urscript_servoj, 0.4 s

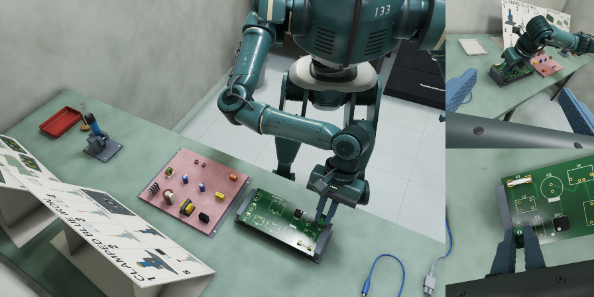R joints 69 11 -72 82 -132 98 83, 544 -35 857, 31 -12 -94, -35 -94 1, 12. L joints 18 28 20 118 -82 91 -30, 423 218 1039, 37 -90 -24, -91 -40 10, 110. Torso joints 336. Base. Camera 970 -136 1562, -64 -19 -74, -20 98 -8
servoj([1.2128, 0.2005, -1.2613, 1.4336, -2.2964, 1.7169, 1.4422]) # right
rq_move(227) # right
servoj([0.3221, 0.4865, 0.3550, 2.0676, -1.4295, 1.5825, -0.5162]) # left
rq_move(0) # left
set_torso([0.336])
set_base([0.000, 0.000, 0.0000])

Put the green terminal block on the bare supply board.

servoj([1.2053, 0.2016, -1.2659, 1.4312, -2.3017, 1.7071, 1.4420]) # right
rq_move(255) # right
